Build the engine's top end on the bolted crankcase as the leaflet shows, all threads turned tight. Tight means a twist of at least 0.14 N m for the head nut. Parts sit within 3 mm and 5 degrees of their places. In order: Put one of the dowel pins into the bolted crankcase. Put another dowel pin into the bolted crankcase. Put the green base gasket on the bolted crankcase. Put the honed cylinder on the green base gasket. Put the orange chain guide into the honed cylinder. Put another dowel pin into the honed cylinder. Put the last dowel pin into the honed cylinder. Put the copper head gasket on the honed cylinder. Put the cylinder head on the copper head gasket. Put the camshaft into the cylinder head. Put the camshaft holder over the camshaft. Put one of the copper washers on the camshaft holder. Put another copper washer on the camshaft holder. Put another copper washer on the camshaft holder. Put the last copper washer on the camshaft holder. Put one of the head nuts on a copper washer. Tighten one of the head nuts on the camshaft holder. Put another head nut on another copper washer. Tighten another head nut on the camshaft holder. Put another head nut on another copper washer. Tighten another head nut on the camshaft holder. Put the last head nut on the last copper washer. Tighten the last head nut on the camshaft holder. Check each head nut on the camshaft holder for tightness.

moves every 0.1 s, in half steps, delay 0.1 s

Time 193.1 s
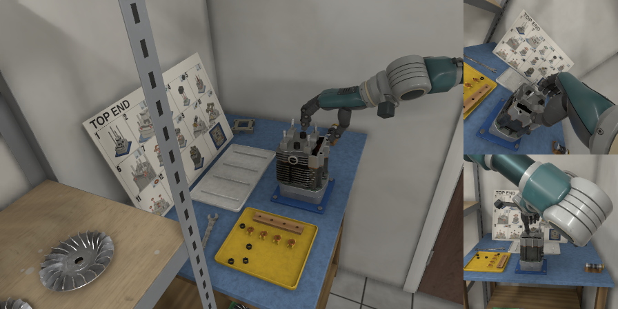C534 R544605422469593521416463539053t515512624i521582626m504579625r488581622l472583610e662563399

Rt500479499i495519499m501468460r502462463l506459479
Rt500483498i496515497m502480460r502472451l506461458
Rm501492477r501489463l502479458
Rt501496499m501497492r501499482l501497472
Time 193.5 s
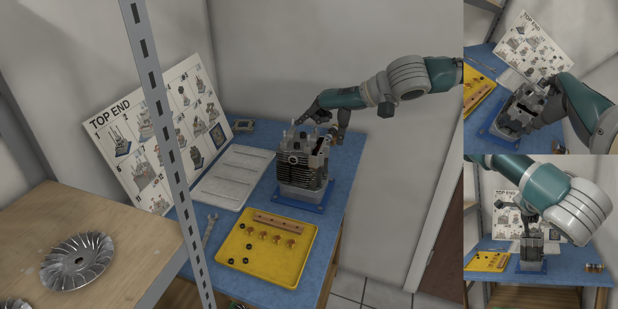C534 R544605422469593521416463539067t514492624i516602625m506545586r489541585l478542588e662563399

Rm500500496l501501492
Rt501501500i500501499r500500498l501501496
R503490509499510497500t500502501m500501497
R511476527498522496500l500500498
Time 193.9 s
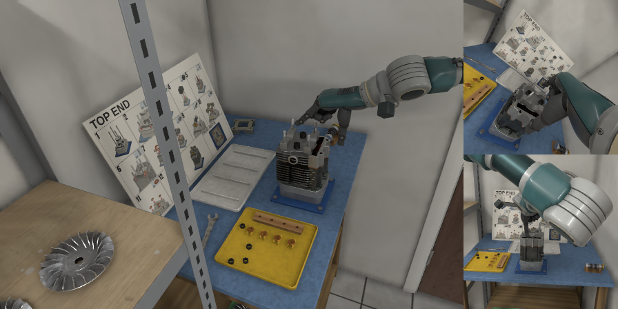C534 R544605422470593521416463540068t516489623i515600625m506544575r490540567l479539561e662563399

R524480554494538494500l500500499e491510499
R537500585491554492500e485522497
R545518602489562491500e474534495
R547530606489564491500e467538499
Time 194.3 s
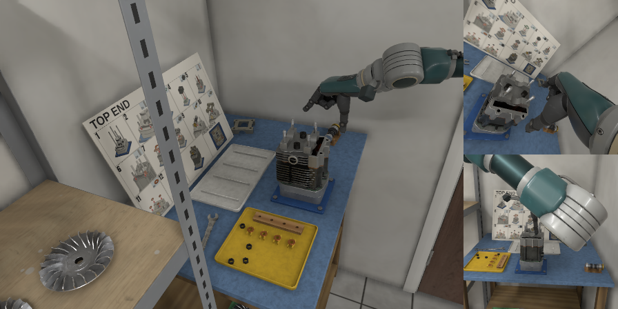C534 R551603437481595524431470566066t515490624i515599626m506544574r490540566l479539560e660566399

R547538606490564493500e459540504
R546542603490564493500e451538508
R548548602489564495500e445538511
R546552600488564497500e440536515
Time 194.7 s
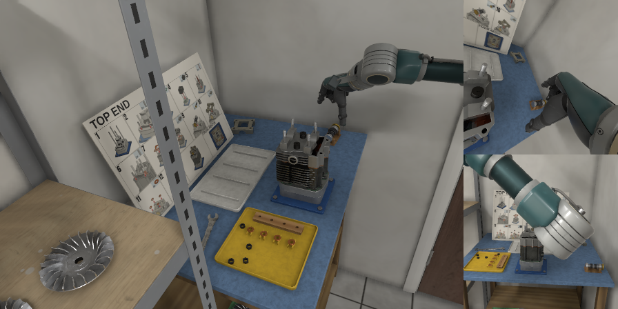C534 R561612459496598520468480593066t515490624i515599626m506544574r490540566l479539559e652574399

R544556599488562499500e433534518
R545560598487562501500e426528520
R544568592489564502500e418524522
R543574587489564505500
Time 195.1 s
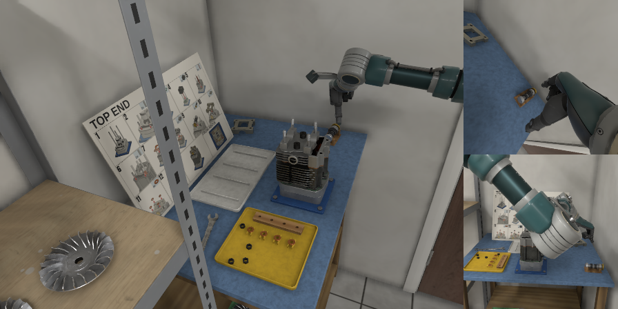C534 R571625481502600509513491599066t515490624i515599626m506544574r490540566l479539559e638581402

R534572568491556503500
R525564546493544503500
R514544522498528503500
R507522507501514503500
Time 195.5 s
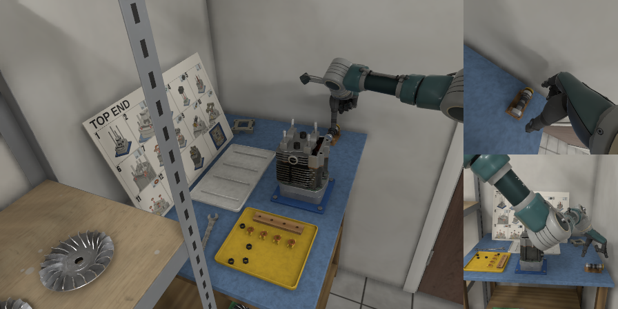C534 R577638493501600501546499589066t515490624i515599626m506544574r490540566l479539559e621585406

R503508499500506500500
hold
hold
hold
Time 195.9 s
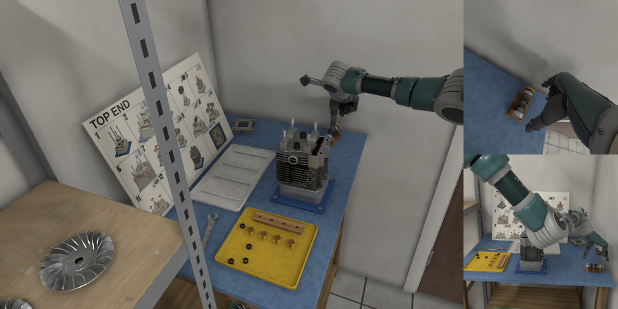C534 R577642494501600500552500585066t515490624i515599626m506544574r490540566l479539559e617585407

hold
hold
R502496497
R502494497
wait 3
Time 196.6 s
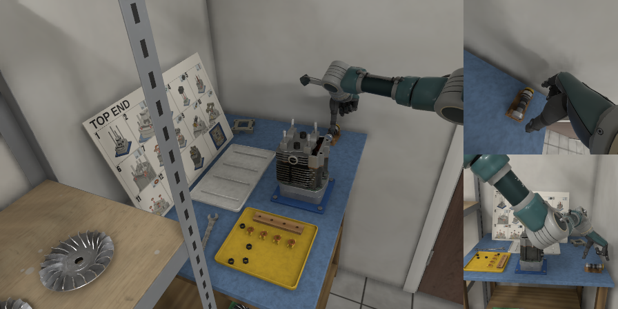C534 R578641494501600500552500585066t515490624i515599626m506544574r490540566l479539559e618585407

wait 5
R488514504
R476528511502502501500
R476528511
R487518506501502498500
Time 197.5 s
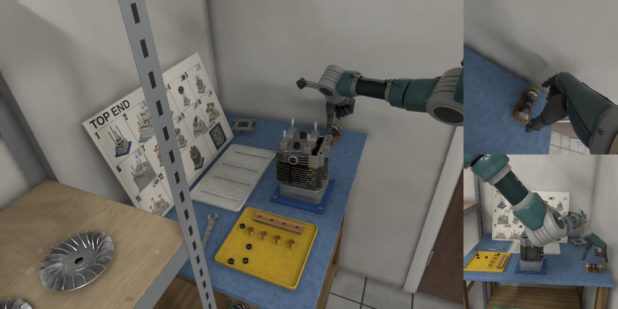C534 R574645496500600500553500585066t515490624i515599626m506544574r490540566l479539559e614585408

R496510499
R499508497
R502514497
R502520497
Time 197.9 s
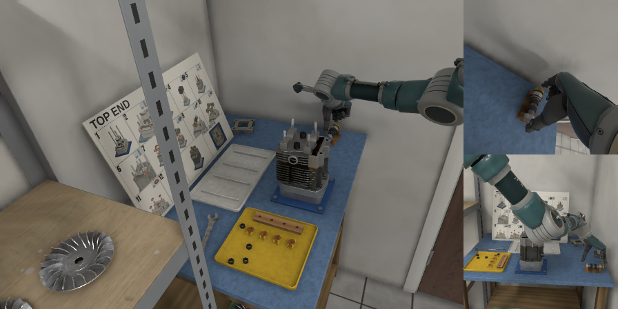C534 R573648497501600500553499585066t515490624i515599626m506544574r490540566l479539559e610585408

R501522498
R499522497
hold
R501504496
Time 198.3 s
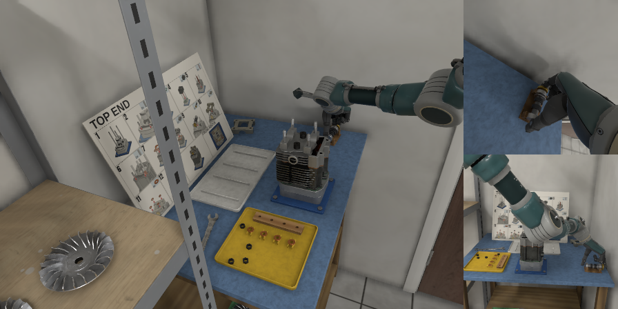C534 R573653497501600500553499585067t515490624i515600626m506544574r490540566l479539559e608585408

Ri500505499
hold
Rt500505501i500503499
Rt500507501i500499500
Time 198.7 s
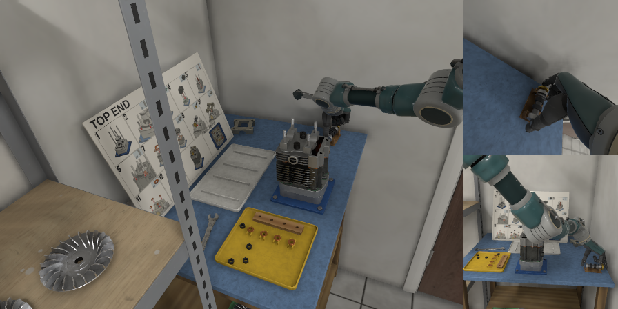C534 R573654497501600500553499585068t515490624i515603625m506544574r490540566l479539559e607585408

hold
Rt500504500
Rt499500500i500498501
Rt500505501i500491502m500500499r500500499
Rt500513502i500483503m500500497r500500497l500501498
